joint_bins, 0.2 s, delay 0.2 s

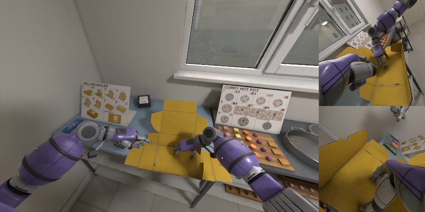R joints 58 20 -50 66 77 -69 -71, 479 -42 797, 0 1 -100, -7 100 1, 63, tips 17 6 124, 21 85 125, 4 85 125, -12 86 122. L joints 13 48 -2 119 79 -59 -38, 396 198 932, 15 -22 -97, -54 80 -26, 0, tips 36 -82 94, 29 -116 119, 5 -40 74, -10 -37 72. Torso joints 488. Base. Camera 137 21 1395, 78 19 -60, 24 -97 0

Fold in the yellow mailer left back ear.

128 128 128 128 128 128 128 128 128 127 128 128 129 128 128 128 128 128 128 128 134 128 123 123 119 128 131 0 128 128 128 128 128 128 128 128 126 128 127 125 128 128 128 128
